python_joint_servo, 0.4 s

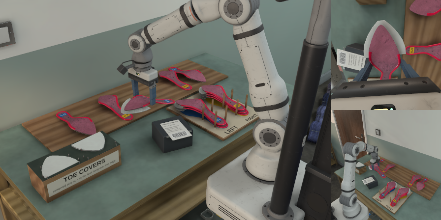R joints -18 18 105 -2 58 106, 523 146 156, -1 -3 -100, 100 5 -1, 81. Torso joints 429. Base. Camera -419 921 833, 63 -59 -51, -68 -73 1
arm.servo_j([-0.319, 0.311, 1.833, -0.032, 1.016, 1.856])
arm.gripper.move(0.081)
torso.move(0.429)
base.move(0.000, 0.000, 0.000)

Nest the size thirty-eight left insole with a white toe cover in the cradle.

arm.servo_j([-0.079, 0.278, 1.888, -0.079, 1.087, 2.389])
arm.gripper.move(0.080)
